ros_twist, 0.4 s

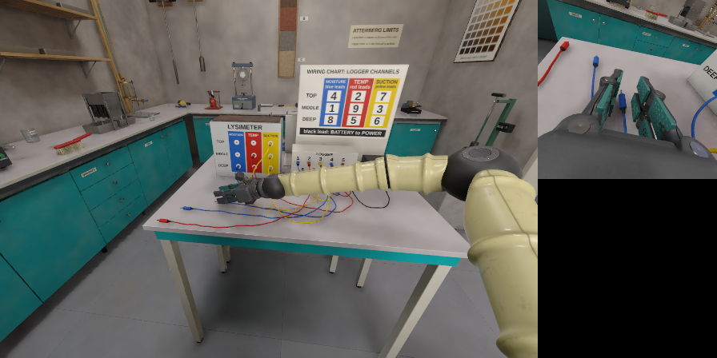R 787 256 895, 24 91 -35, 97 -26 0, 27. Base. Camera 142 9 1319, 88 9 -47, 10 -99 0

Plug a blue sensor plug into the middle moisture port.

twist: {linear: {x: -0.001, y: 0.001, z: -0.039}, angular: {x: 0.00, y: 0.00, z: 0.00}}
gripper: {position: 0.027}
cmd_vel: {linear: {x: 0.000, y: 0.000}, angular: {z: 0.000}}
